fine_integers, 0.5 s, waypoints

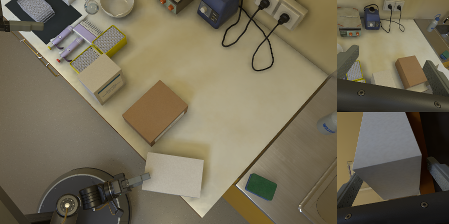R 425 -195 40, 89 -45 1, 0 0 -100, 110. L 515 268 467, 78 -43 -45, -45 -89 8, 110. Camera 421 -295 1060, 22 21 -95, 70 -71 1
42504,-19497,3968,-9491,15379,-15474,11000,51458,26824,46696,23901,-5022,14317,11000

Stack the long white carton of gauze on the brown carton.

42567,-19512,3896,-9497,15371,-15476,6805,51515,26835,46670,23906,-5021,14312,11000
